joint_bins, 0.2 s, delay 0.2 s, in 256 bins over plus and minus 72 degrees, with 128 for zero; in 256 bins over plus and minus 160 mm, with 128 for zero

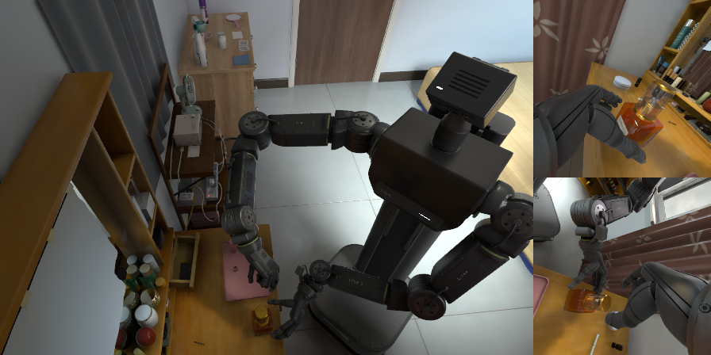R joints 83 58 -95 99 119 -47 -94, 523 -174 941, 44 15 -89, -35 94 -2, 32, tips 13 8 104, 14 69 106, 6 36 62, -8 34 56, -18 33 50. L joints 30 -2 -76 70 -44 -69 167, 534 -120 798, 72 -56 -41, -62 -78 -1, 81, tips 13 10 103, 18 -88 105, 4 -87 105, -10 -88 102, -23 -82 89. Torso joints 728. Base. Camera 771 92 1805, -47 -46 -75, -70 72 0

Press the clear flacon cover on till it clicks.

128 128 128 128 128 128 128 101 128 128 128 128 128 128 128 128 128 128 128 128 128 128 128 121 131 134 137 124 129 121 255 128 128 128 128 128 128 128 128 128 128 128 128 128 128 128 129 128 128 128
